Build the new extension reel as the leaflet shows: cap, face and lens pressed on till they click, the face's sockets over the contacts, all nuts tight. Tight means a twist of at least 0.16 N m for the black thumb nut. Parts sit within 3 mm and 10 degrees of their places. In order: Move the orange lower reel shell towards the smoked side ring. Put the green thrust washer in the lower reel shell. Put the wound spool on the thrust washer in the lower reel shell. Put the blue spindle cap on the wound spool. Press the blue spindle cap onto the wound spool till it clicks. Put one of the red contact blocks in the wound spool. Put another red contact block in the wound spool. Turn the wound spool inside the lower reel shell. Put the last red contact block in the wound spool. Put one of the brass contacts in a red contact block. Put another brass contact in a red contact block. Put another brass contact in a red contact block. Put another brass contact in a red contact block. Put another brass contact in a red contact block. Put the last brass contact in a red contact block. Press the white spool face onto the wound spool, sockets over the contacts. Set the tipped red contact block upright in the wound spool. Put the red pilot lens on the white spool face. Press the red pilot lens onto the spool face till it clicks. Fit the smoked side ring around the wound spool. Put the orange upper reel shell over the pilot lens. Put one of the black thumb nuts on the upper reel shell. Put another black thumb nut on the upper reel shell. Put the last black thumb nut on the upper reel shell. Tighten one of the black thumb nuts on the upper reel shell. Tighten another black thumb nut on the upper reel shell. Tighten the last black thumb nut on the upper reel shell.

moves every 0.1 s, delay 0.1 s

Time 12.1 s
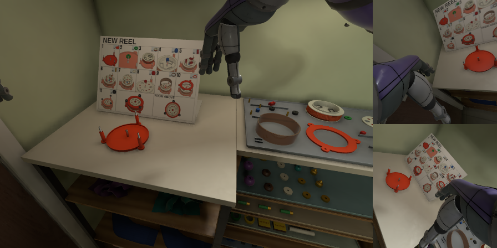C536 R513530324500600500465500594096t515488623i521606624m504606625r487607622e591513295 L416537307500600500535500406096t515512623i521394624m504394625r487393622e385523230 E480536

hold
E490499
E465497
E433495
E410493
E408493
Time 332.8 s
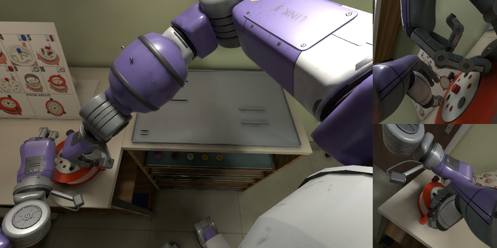C560 R435615286498600500400498492020t515529624i524564625m506564625r490540566e518535323 L403612297453567558499565424030t514475624i524430626m506431626r490460566e386553202 E471560

Rt500505499i499498500m500497499r500500499
Rt501509498i499496499m500496498r500500497
Rt500505499i500498500m500498499
R500501500500503500500t500506499i500498500m500496499r500500497
R500501500500520499500t500507498i500497499r500500497
R499501500500538499500t501509497i499496498m500495498e498534492
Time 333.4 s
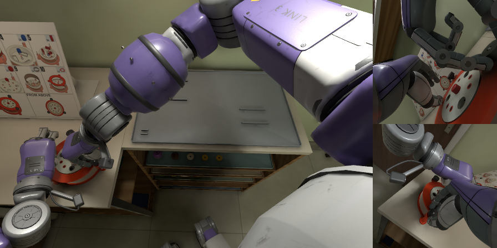C560 R435615286498600500400498496017t515531624i524563625m507562625r490541562e519538323 L403612297453567558499565424030t514475624i524430626m506431626r490460566e386553202 E471560

R499500500500549500500t502510497i499496498m499494497r500501497
R499500500501551501500t502511497i499495499m499493497e478532481 Lt506516501
R499500500501552500500t502512497r500501497
R499500500501552500500e466526472
R499500500501551500500t502513496i499494498r500501498
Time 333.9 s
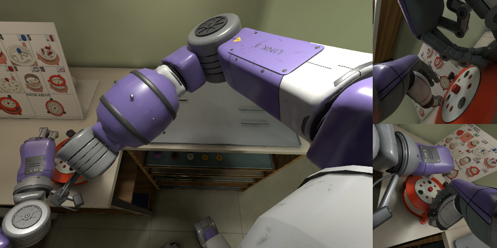C560 R435615285499600500431499573016t515531624i523562625m506562625r490542558e509555313 L403612297453567558499565424030t514475624i524430626m506431626r490460566e386553202 E471560

R498500500501551500500r500501498
R499500500501552499500
R499500499501552499500e464501469
R499500500501551499500e459473479
R499500500501549499500e462465484
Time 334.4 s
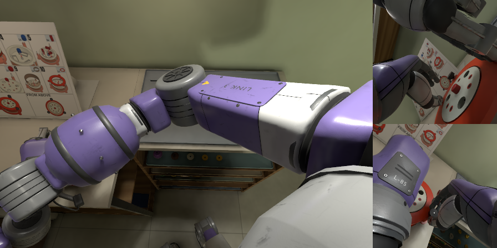C560 R434615285500600501515499599015t515532624i523562625m506562625r490543556e492558298 L403612297453567558499565424030t514476624i524430626m506431626r490460566e386553202 E471560

R500499500501531500500e478479489 Lt505516502
R500499500500513500500
Rt501510497i499495498m500494498
Rt501508498i500496499m500495499
Rt501506499i500497500m500496499
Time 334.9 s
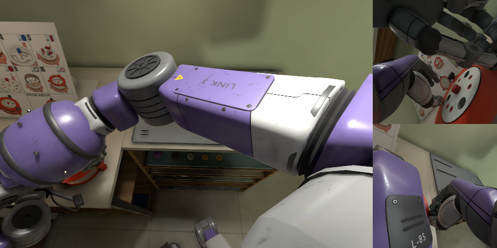C560 R434615285501600501549499587016t515532624i523562625m506562625r490543556e486553295 L404612297453567558499565424030t514476624i524430626m506431626r490460566e386553202 E471560

R499500501500505500500t500502500i500499500m500499500e496497498
R500500501500507500500t500500499i499500500m500500499e496496497
R500499500500487499500t500499499i499501499m500501499e506503506
R500499500500462499500t501499500i500502500m500502500e521512517 Lt505516501
R501500500499448500500t500498500i500503500m500503500e533519524
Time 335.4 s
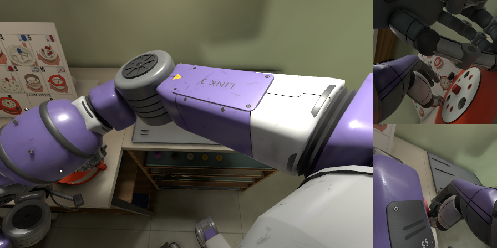C560 R435614285501600502541498591019t515530624i523564625m506563625r490543556e489554298 L404612297453567558499565424030t514475624i524430626m506431626r490460566e386553202 E471560

R500500500499444501500t500498500i500503500m500503500e541520526
R500500500500445501500t500498500m500503500r500499502e541509528
R500500501500444501500t500498500i500502500r500499505e541497531
R500500501500444500500r500498507
R501501501500444500500m500501500r500498506e537476531
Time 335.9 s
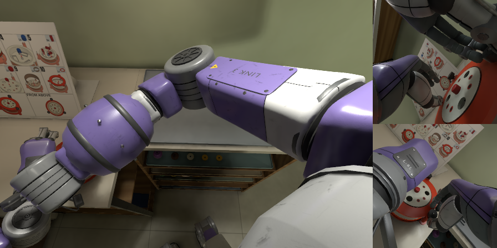C560 R435614285499600501446498584026t515527624i523567625m506567625r490542559e509556313 L404612297453567558499565424030t514476624i524430626m506431626r490460566e386553202 E471560

R500501501499445500500t500499501r500499505
R500501501498444500500e529466524
R500502501498443500500
R500501502498448500500r500500501e502454512
R499500503499468501500 Lt506515501
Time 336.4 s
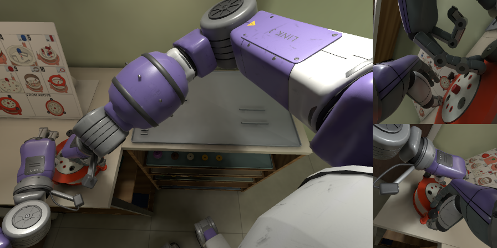C560 R435615285499600501400499501028t515526625i523568625m506568625r490540565e519539323 L404612297453567558499565424030t514476624i524430626m506431626r490460566e386553202 E471560

R498499503499487501500
hold
R499500501
Rt500504500i500498500m500497500
Rt500506500i500496500m500495500
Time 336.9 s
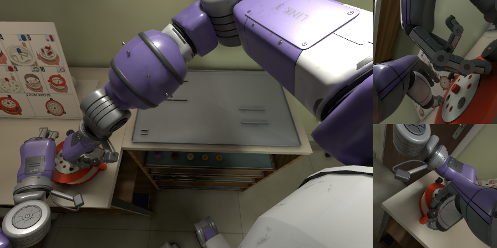C560 R435615285498600500402498481027t515526625i523568625m506568625r490540566e518534324 L404612297453567558499565424030t514476624i524430626m506431626r490460566e386553202 E471560

Rt500506500m500495500
Ri500496500m500496500
Rt500504499i501500500m500500499
Rt501509497i500498499m500498498r500500498
Rt501514495i499496498m500495497r500500497 Lt506515502
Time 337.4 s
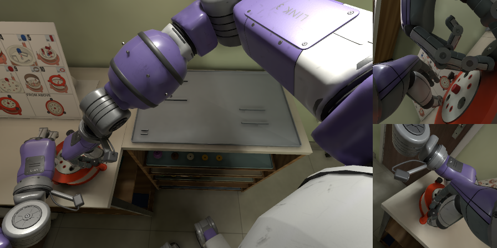C560 R435615286499600500402499482017t515531625i524563625m506563625r490540565e518534324 L403612297453567558499565424030t514476624i524430626m506431626r490460566e386553202 E471560

hold
R499500500500504500500t501513496i499495499m500494498r500500497
R499501499500521500500r500500497
R499500499500541500500e503539492
R499500500500553500500r500501497
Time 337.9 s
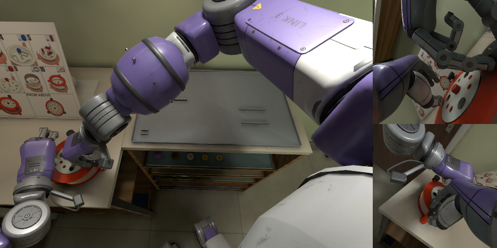C560 R435615285499600500400499510015t515533624i523562625m507563624r490540561e520543322 L404612297453567558499565424030t514476624i524430626m506431626r490460566e386553202 E471560

R498500500501555500500e479536480
R498500500501557500500
R498500500501557500500r500501498e464529470
R499500500501556500500
R499500500502556500500
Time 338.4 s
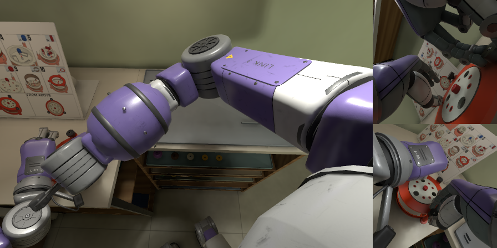C560 R435615285499600500452499588015t515532624i523562625m507563624r490542557e507560310 L404612297453567558499565424030t514475624i524430626m506431626r490460566e386553202 E471560

R499500500501555499500r500501499e464516462
R499500500501556499500e456486472
R499500500501555499500e454464481
R499499500501553499500e460464482
R499499500500534499500
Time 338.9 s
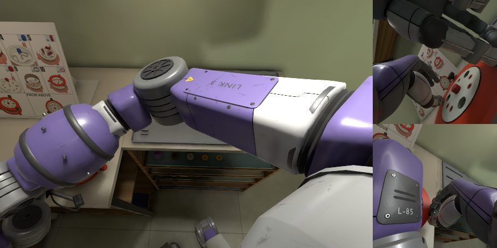C560 R435615285501600501544498590015t515533624i523562625m507563624r490543556e487554296 L404612297453567558499565424030t514475624i524430626m506431626r490460566e386553202 E471560

Re491492494
R500500500500502500500
Rt501508498i500498499m499495499
hold
Lt505515501
hold
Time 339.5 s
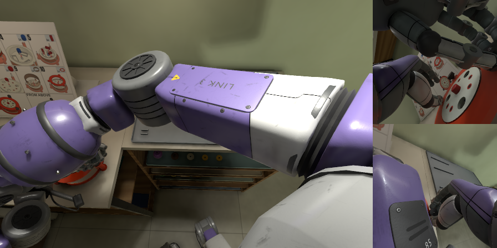C560 R434615285501600501555498583016t515532624i524563625m506563625r490543556e485552294 L404612297453567558499565424030t514475624i524430626m506431626r490460566e386553201 E471560

R500500501500503500500t501504499i500499500m500498499
R500499501500509500500t500501500i500500501m501500500e496497497
R500499500500498500500t500499500i500501500m500501500e501499501
R500499500500473500500t500499500i500502500m500502500e513506512
R501500500499453500500t500498500i500503500m500502500e527515522
R501500500499445500500t500497500i500503500m500503500e535520525
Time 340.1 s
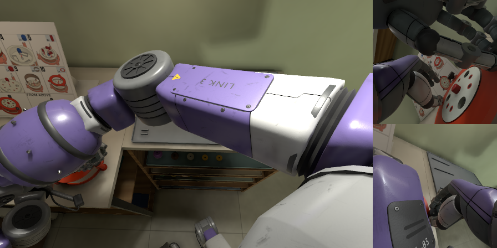C560 R434614285501600502539498592020t515530624i524565625m506565625r490543556e489554298 L404612297453567558499565424030t514475624i524430626m506431626r490460566e386553202 E471560

R500500501500444500500t500496500r500499501e541520526
R500500501500445500500r500499505
R500501501500444500500t500498500i500501500m500501500r500499505
R500500500500444501500r500499506
R501501500499444500500t500499500r500499505
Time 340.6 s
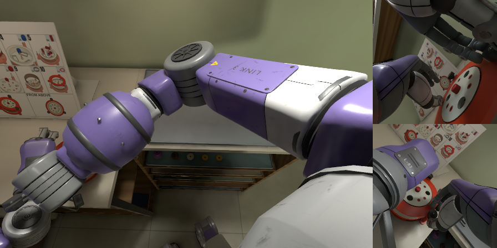C560 R435614285500600502445498583027t515526624i524567625m506568625r490542561e508554313 L404612297453567558499565424030t514475624i524430626m506431626r490460566e386553202 E471560

R501501501499443500500e535469528
R501501501498444500500r500499502
R500502501498443500500e515458517
R500502502498457500500 Lt505515502
R498499503499479501500
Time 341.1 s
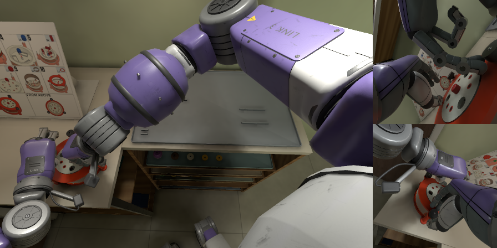C560 R435615285499600501400499499028t515526624i524568625m506568625r490540566e518537323 L404612297453567558499565424030t514475624i524430626m506431626r490460566e386553202 E471560

hold
R499500501499500500500
hold
hold
Rt500505500i500496500m500495500
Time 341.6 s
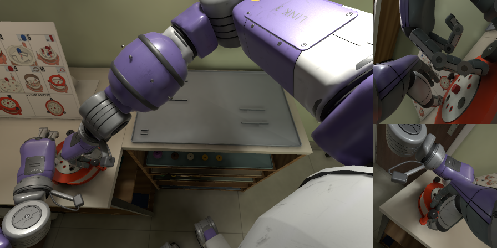C560 R435614285498600500401498489028t515526624i524568625m506568625r490540566e518535323 L404612297453567558499565424030t514475624i524430626m506431626r490460566e386553202 E471560

hold
Rt500505500i500496500m500495500
Rt500501500i499500500m500499500
Rt501505499i499499500m500498499r500500499 Lt505516502
Rt501511497i499496499m500495498r500500497
Rt501513496i500494498m500494497
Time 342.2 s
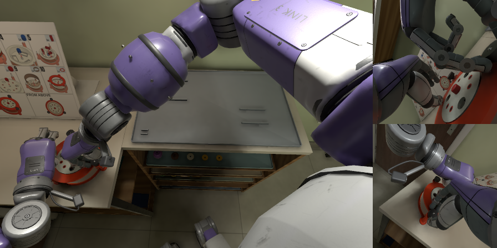C560 R435614285498600500401498489018t515531624i523563625m506563625r490540565e518535323 L404612297453567558499565424030t514475624i524430626m506431626r490460566e386553202 E471560

Rr500500497 Lt505516501
R500501500500511500500t501513496i500495499m500493497r500500497
R500501500500532499500e502530494
R499501500500548500500r500501497
R499501500501555500500r500501497e482538482 Lt505516501
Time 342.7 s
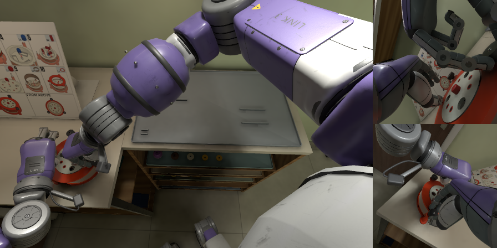C560 R435615285499600500401499516015t515533624i524561625m507563625r490540560e518545321 L404612297453567558499565424030t514476624i524430626m506431626r490460566e386553202 E471560

R499501500501557500500 Lt505516501
R499501500501557500500r500501498e465529471
R499500500501556500500
R498500501501556500500
R499501500501556499500r500501499
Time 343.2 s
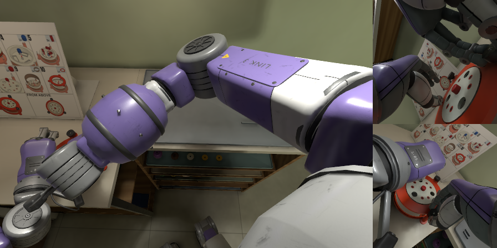C560 R435615285499600501458499591015t515532624i524561625m507563625r490542557e503561307 L404613297453567558499565424030t514476624i524430626m506431626r490460566e386553202 E471560

R499501500501556499500e460498469
R499501500501556499500e454470479
R499500501501556499500e457461481
R500500501500543499500t503512497e472475483
R500500501500524499500
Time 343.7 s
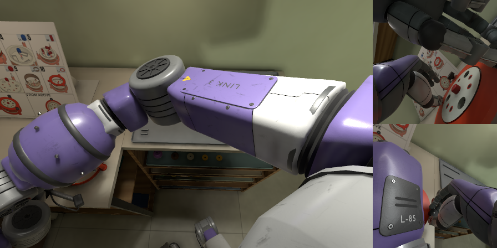C560 R435615285501600501551498586015t515533624i524561625m507563625r490543556e485552295 L404612297453567558499565424030t514476624i524430626m506431626r490460566e386553202 E471560

hold
R500500500500501500500
hold
hold
R499500501500505500500t501506498i499497499m500496499e497497498
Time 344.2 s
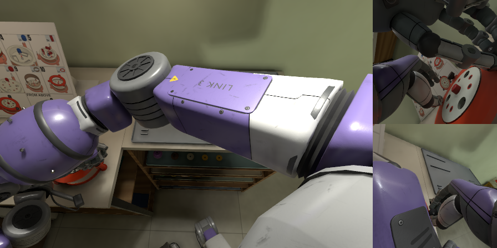C560 R435615285501600501561498579015t516532624i524561625m507563625r490543556e484552294 L404612297453567558499565424030t514476624i524430626m506431626r490460566e386553202 E471560

R499500501500506500500t499500500i500499500m500499500e497497498 Lt505516501
R500500501500485500500t500499500i500501500m500501500e507503507
R500499500499459500500t501499500i500502500m500502500e521513518
R501499500499443500500t501498500i500503500m500502500e534522525
R501500500500440500500t500498500i500503500m500503500e541526525
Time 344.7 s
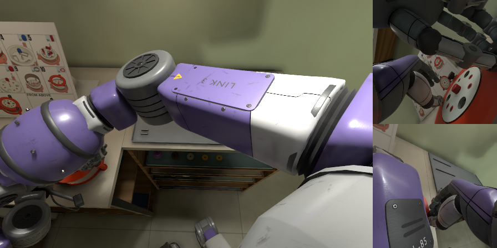C560 R435615285501600501534499594019t516530624i524563625m507565625r490543556e491555299 L404612297453567558499565424030t514476624i524430626m506431626r490460566e386553202 E471560

R500500500500439501500t499497500i500503500e545518529
R500500501500440501500t499497500i500503500m500502500r500499503
R500500501500439501500r500498506
R500501501500438500500r500498506e539470536
R501501500499440500500i500501500r500499506
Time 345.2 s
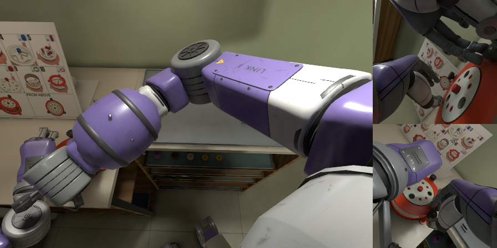C560 R435614285499600502433498575026t515526624i524567625m507568625r490541560e511553315 L404612297453567558499565424031t514476624i524430626m506431626r490460566e386553202 E471560

R501500501499441500500e530464525
R501501501498440500500r500500503
R500502501498444500500e499448511
R498500503498463501500t500499500
hold
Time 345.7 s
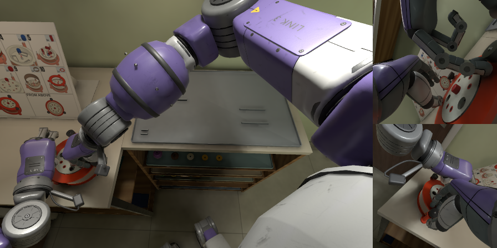C560 R435615285499600501401499483027t515526624i524568625m507568625r490540566e517532323 L403612297453567558499565424031t514476624i524430626m506431626r490460566e386553202 E471560

Lt505515502
hold
Rt500503500i500498500m500497500
R499500501500500500500t500505500i500496500m500495500 Lt505515501
Rt500505500
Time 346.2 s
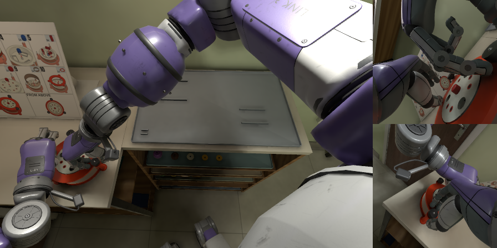C560 R435615285499600499402499478025t515527624i524567625m507566625r490540566e517531323 L404612297453567558499565424030t514476624i524430626m506431626r490460566e386553202 E471560

Rt500505500i500496500m500496500
Rt500502499i499500500m499499499
Rt500506498i499498499m499497498r500500499
Rt501511496i499496498m499494497r500500497
Rt501512497i499495499
R499501500500504500500m500494498r500500497
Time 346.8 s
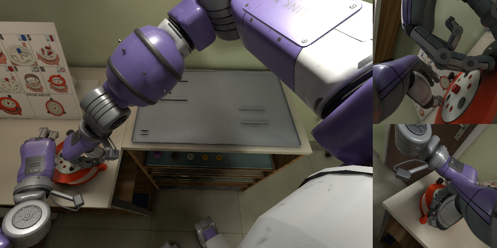C560 R435615286499600500402499478016t516532624i523563624m506563624r490540564e517531323 L404612297453567558499565424030t514476624i524430626m506431626r490460566e386553202 E471560

R500501499500521500500t500509498i500497500r500500497 Lt506514502
R500501499500541500500t500507498i500498499m500496499e509544495
R499500500500553500500t501509497r500501497
R498500499501556500500t501509497i499497499m500494498
R498500500501557500500t502511497i499496499m500493498r500501497e472534476
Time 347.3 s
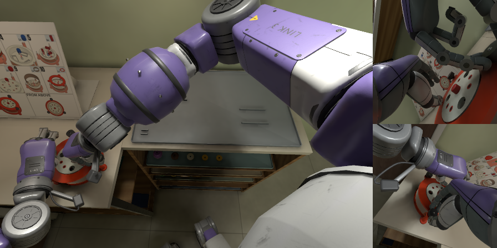C560 R435615285499600500406499534016t515532624i523562624m506563625r490541559e517549319 L404612296453567558499565424030t514475624i524430626m506431626r490460566e386553202 E471560

R499500500501556500500
R499500500501555500500t502512497i500496499m500492498r500501498e464526467
R499501499501555500500i500496499m500493497 Lt505515501
R498500500501556499500e465522460
R499501499501555499500e459496469
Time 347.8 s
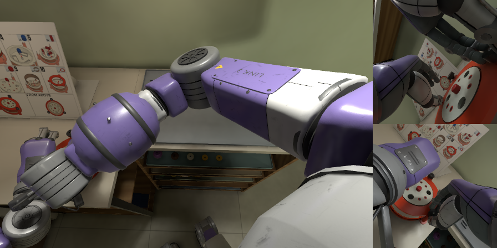C560 R435615285499600501476499597015t515532624i524562624m507562625r490542557e501563303 L404612297453567558499565424030t514475624i524430626m506431626r490460566e386553202 E471560

R499501499501556499500e454470478
R499500500501552499500e459464482
R499499501500534499500e476478487
R499500500500514500500
R500500500500503500500
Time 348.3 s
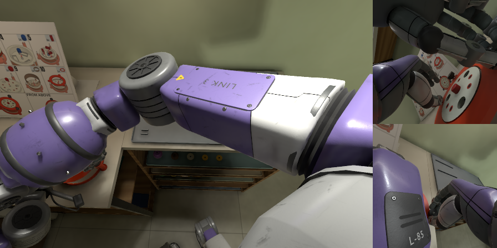C560 R435615285501600501552498586015t515532624i524562625m507563625r490542556e486552295 L404612297453567558499565424030t514475624i524430626m506431626r490460566e386553202 E471560

hold
R499500500500501500500t502509497m499494498r500501499
R499500501500505500500t500503499i500499499m500498499r500501500e497497498
R500500501500506500500t500499500i500501500m500501500r500499500e496496498
R500499500500487500500t500499500r500499501e506502506
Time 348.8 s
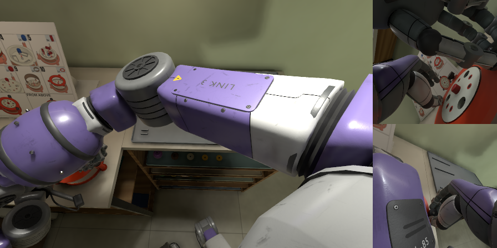C560 R434615285501600501556498583016t515531624i524562624m506563625r490543556e485552294 L404612297453567558499565424030t514475624i524430626m506431626r490460566e386553202 E471560

R500499500500462500500t500499500i500502500m500502500e521512517
R500499500499447500500t500498500i500503500m500502500e532519524
R501500500500444500500t500496500i500504500m500503500e539520525
R500500501500444500500m500503500r500500501e540509528
R500500501500445500500r500499504 Lt505516502
